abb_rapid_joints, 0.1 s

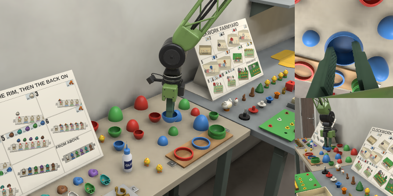R joints -1 35 112 0 33 1, 787 12 70, 1 0 -100, 0 -100 0, 27. Torso joints 555. Base. Camera 636 1064 699, 19 -86 -47, -97 -22 1
MoveAbsJ [-1.0,35.2,111.8,-0.3,32.6,1.2], vmax, fine, tool0;
g_MoveTo 27.3;
Set_torso [555.0];
Set_base [0.0,0.0,0.0];

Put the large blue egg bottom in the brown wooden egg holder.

MoveAbsJ [-3.1,33.0,117.6,-0.1,29.3,3.1], vmax, fine, tool0;
g_MoveTo 29.7;
Set_base [0.1,0.1,0.0];
